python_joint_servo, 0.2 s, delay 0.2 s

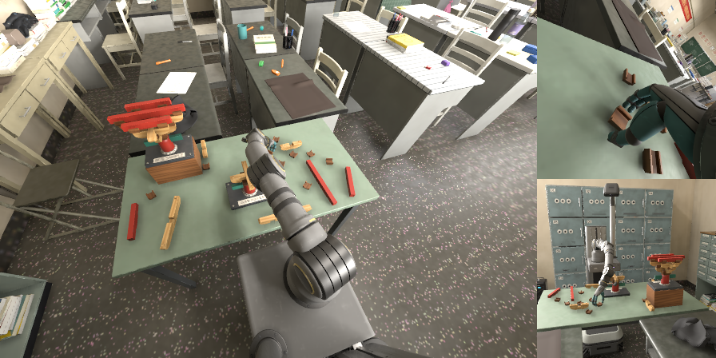R joints -14 81 -32 46 -4 39 70, 672 -67 20, 0 0 -100, 58 -81 0, 49, tips 13 9 104, 18 70 105, 3 70 106. Torso joints 585. Base. Head -17 55. Camera 9 138 767, 55 -17 -82, -30 -96 0
arm.servo_j([-0.250, 1.418, -0.556, 0.796, -0.067, 0.684, 1.228])
arm.gripper.move(0.049)
arm.move_thumb(0.013, 0.009, 0.104)
arm.move_index(0.018, 0.070, 0.105)
arm.move_middle(0.003, 0.070, 0.106)
torso.move(0.585)
base.move(0.000, 0.000, 0.000)
head.move(-0.300, 0.958)

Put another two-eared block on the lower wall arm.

arm.servo_j([-0.253, 1.415, -0.556, 0.804, -0.067, 0.680, 1.230])
arm.gripper.move(0.027)
arm.move_thumb(0.015, 0.021, 0.105)
arm.move_index(0.018, 0.060, 0.105)
arm.move_middle(0.004, 0.060, 0.106)
